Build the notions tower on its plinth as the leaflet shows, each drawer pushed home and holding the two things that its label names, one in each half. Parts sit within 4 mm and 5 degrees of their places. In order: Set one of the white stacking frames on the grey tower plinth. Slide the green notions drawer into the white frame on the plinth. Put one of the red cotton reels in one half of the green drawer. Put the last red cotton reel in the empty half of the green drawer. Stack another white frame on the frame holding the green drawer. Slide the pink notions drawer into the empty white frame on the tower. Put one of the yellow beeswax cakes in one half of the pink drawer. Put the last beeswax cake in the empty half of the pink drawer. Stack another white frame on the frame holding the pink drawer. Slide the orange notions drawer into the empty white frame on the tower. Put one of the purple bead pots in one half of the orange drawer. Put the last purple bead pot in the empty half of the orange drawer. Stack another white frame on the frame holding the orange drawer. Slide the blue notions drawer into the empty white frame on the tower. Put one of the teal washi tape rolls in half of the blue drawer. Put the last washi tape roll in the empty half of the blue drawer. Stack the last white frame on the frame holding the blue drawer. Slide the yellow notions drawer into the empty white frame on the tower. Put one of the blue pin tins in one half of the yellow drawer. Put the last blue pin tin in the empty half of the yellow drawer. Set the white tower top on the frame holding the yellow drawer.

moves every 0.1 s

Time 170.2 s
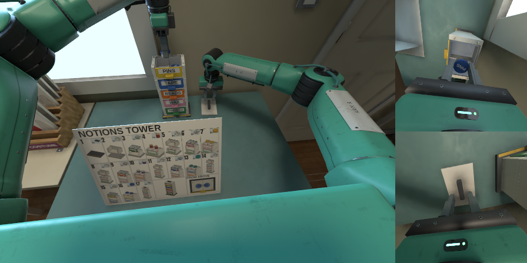C555 R512636393500600500400500498032e585570334 L469571386501600498489502599034e407534318 E494554

hold
L497500498
L493501498
L490502499501500500500
L489504499
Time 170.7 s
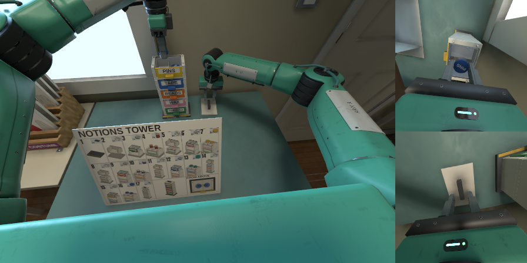C555 R512636393500600500400500498032e584570334 L467572386501600499489502599034e405535317 E494554

L491507498
R500500499 L495510498
R500503499 L497514499
R500507498 L499518499
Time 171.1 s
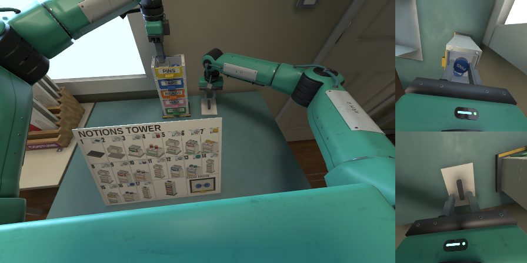C555 R512637393500600500400500498032e584570334 L464577386501600499489501599034e402538317 E494554

R499512498 L500519499e499509501
R499516499 L500517499e499507500
R500516499 L500512498
R500512498 L500509498
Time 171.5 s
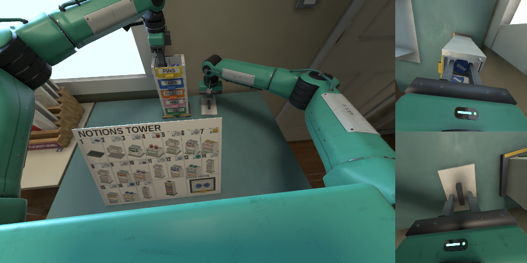C555 R512643393500600500400500498032e584573334 L463584386501600499489501599034e401541317 E494554

R500507499 L500506499
R500504499 L500504499
hold
hold
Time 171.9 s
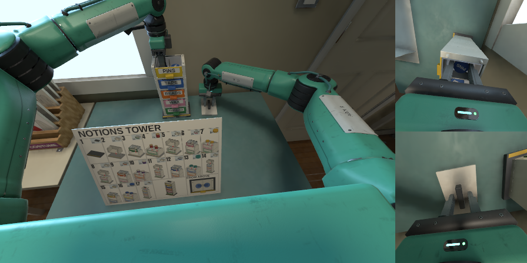C555 R512646393500600500400500498032e583575334 L464587386501600499489501599034e401542317 E494554

hold
R500499499500501500475 L499499499500500500510
L499499499500500500505
hold
hold
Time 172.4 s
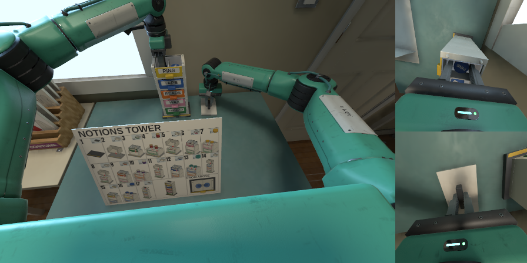C555 R512646393500600500400500498013e583575334 L463587386501600499489501599039e400542317 E494554

hold
hold
R500492499 L500492499
R500484499 L500483498
R500467499 L498468497
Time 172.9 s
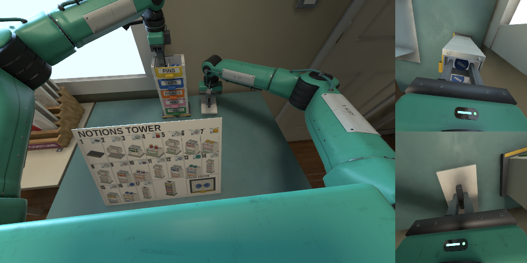C555 R512643393500600500400500498013e584573334 L463583386501600499489501599039e401541317 E494554

R500451498 L493456494
R500441498 L480456488e488479490
R504440499 L465469481
R517439501500503500500 L452492475
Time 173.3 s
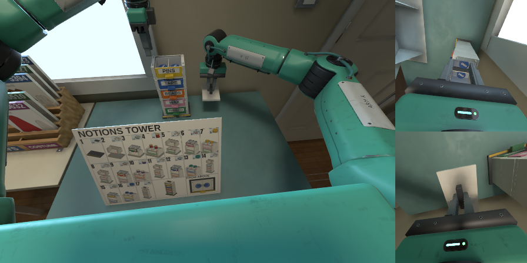C555 R513616393500600500400500499013e586562335 L452566380501600500489500599039e394533313 E494554

R529440502499509500500 L446515471
R523440499499521500500 L448531472e449520472
R506440495500532500500 L454538475e457519473
R481441489500539500500 L465535480
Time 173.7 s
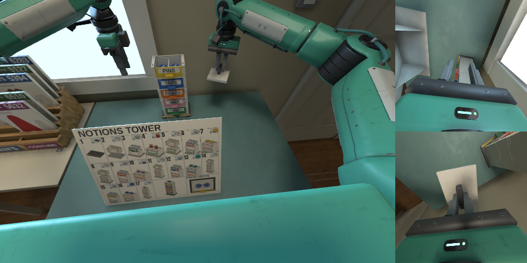C555 R521593393499600500404500529013e592550333 L432578370501600499489501599039e372540300 E494554

R460444485500543500500 L476526486
R450447484500544500500e457468507 L487515492
R448451484500543500500e454469504 L495506497
R449465484500541501500e455478503
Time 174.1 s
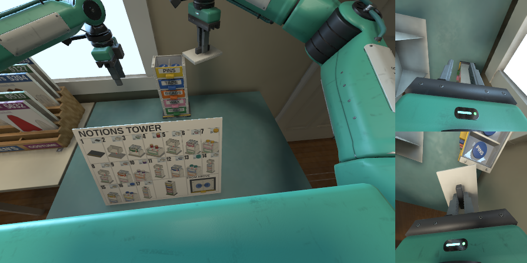C555 R498567386500600500448500586013e576536335 L426586366501600499489501599039e366544295 E494554

R451482486500538501500 L500499499
R459498489500529501500
R468508491500520500500 L501499499
R480509494500512500500
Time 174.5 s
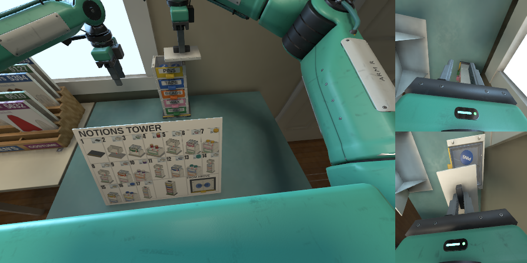C555 R481568381501600499486501599013e561533336 L426586366501600499489501599039e366544295 E494554

R489504497501505501500
R496500498501502501500
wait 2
R502499499
hold
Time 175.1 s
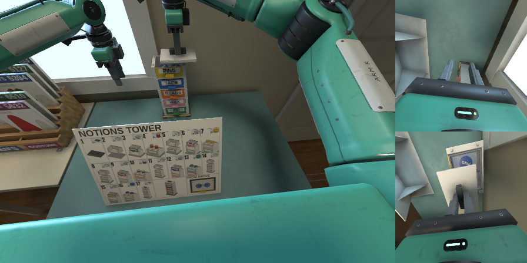C555 R479568381500600500489500599013e559533336 L426586366501600499489501599039e366544295 E494554

hold
R502499499
R503499499 L502498499
hold
L502499499
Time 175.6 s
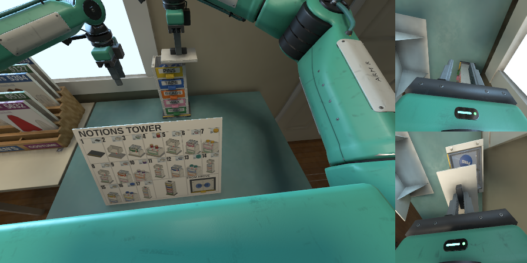C555 R479569381500600500489500599013e559533336 L426586366501600499489501599039e366544295 E494554

hold
hold
hold
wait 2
R498499500
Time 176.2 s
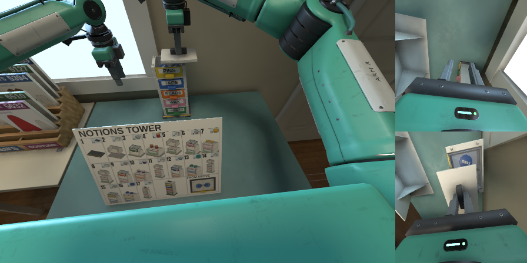C555 R479569381500600500489500599013e559533336 L426586366501600499489501599039e366544295 E494554

R493500502
R487501505
R484502507
R483503507
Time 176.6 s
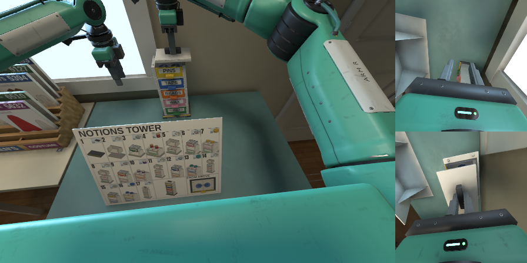C555 R473570384500600500489500599013e552533335 L426586366501600499489501599039e366544295 E494554

R485504507
R490504505
R494504502
R498503500
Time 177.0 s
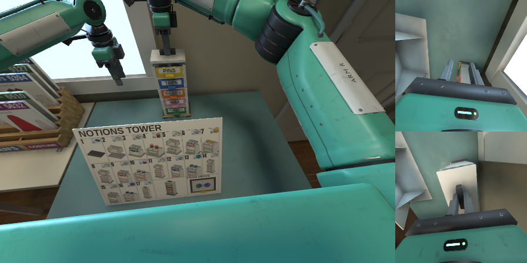C555 R468572386500600500489500599013e545534335 L426586366501600499489501599039e366544295 E494554

R501503499
R501504499
R501505499
R501504499
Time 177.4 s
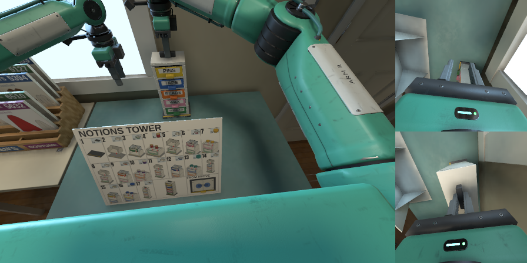C555 R468574386500600500489500599013e545536335 L426586366501600499489501599039e366544295 E494554

R502502500
hold
R502500499500500501500
hold
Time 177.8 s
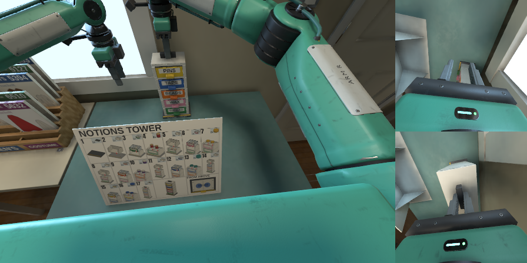C555 R468575386500600500489500599013e545536335 L426586366501600499489501599039e366544295 E494554

hold
R501499499500500500500
hold
hold
hold
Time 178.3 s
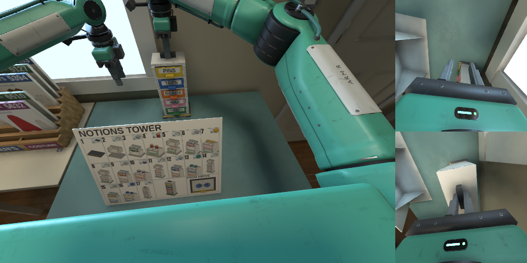C555 R468575386500600499489501599013e545536335 L426586366501600499489501599039e366544295 E494554

R502499499500500500514
hold
hold
hold
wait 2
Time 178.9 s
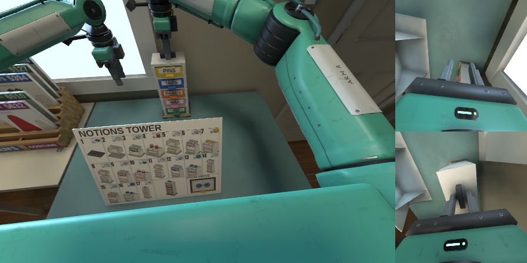C555 R468575386500600499489501599027e545536335 L426586366501600499489501599039e366544295 E494554

R501492499501500501500
R503485499
R512478498
R523476498
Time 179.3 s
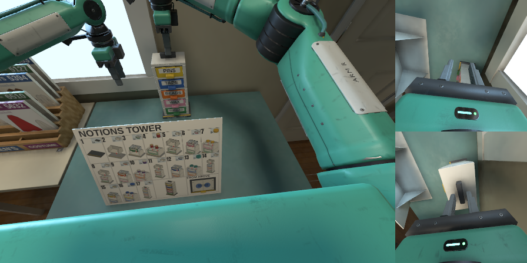C555 R470569386500600500489500599027e547533335 L426586366501600499489501599039e366544295 E494554

R540483498
R555492497
R563498498
R563501498
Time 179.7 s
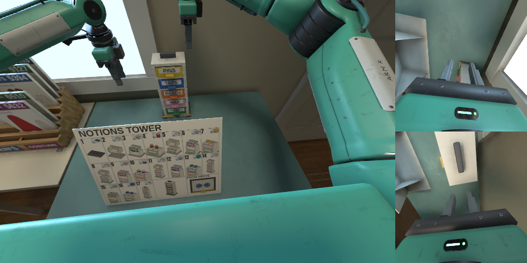C555 R492565386499600501489499599027e568532335 L426586366501600499489501599039e366544295 E494554

R557505497
R549508497
R537509498
R526509499
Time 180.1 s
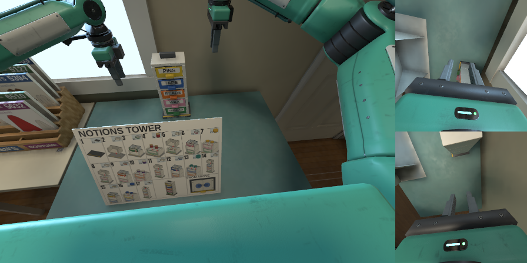C555 R511567386499600501489499599027e587536332 L426586366501600499489501599039e366544295 E494554

R514506499
R506502499
hold
hold
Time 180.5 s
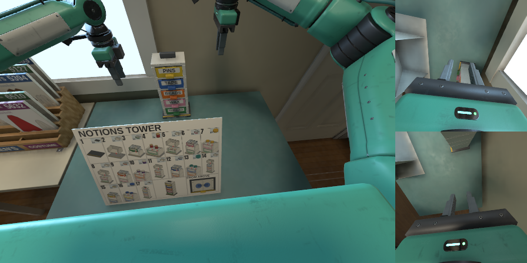C555 R517570386499600500489500599027e591537332 L426586366501600499489501599039e366544295 E494554

hold
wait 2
R499499498
hold
R499499499
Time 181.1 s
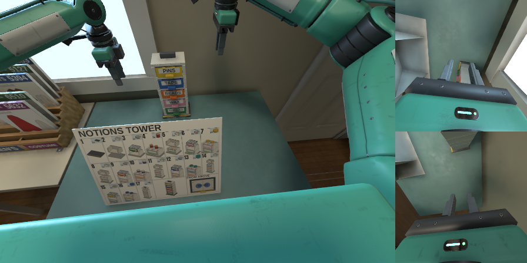C555 R517570386499600500489500599027e590537332 L426586366501600499489501599039e366544295 E494554

hold
hold
hold
hold
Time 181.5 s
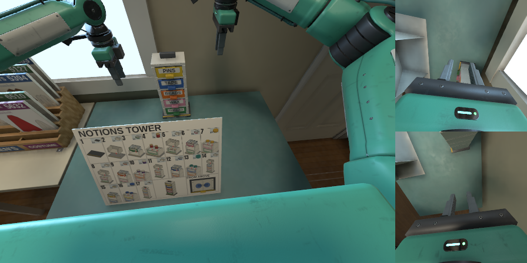C555 R516570386499600500489500599027e590537332 L426586366501600499489501599039e366544295 E494554

hold
hold
hold
hold
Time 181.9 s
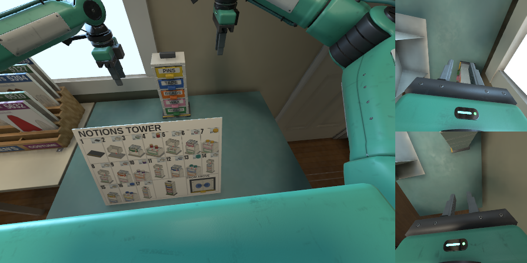C555 R516570386499600500489500599027e590537332 L426586366501600499489501599039e366544295 E494554

done
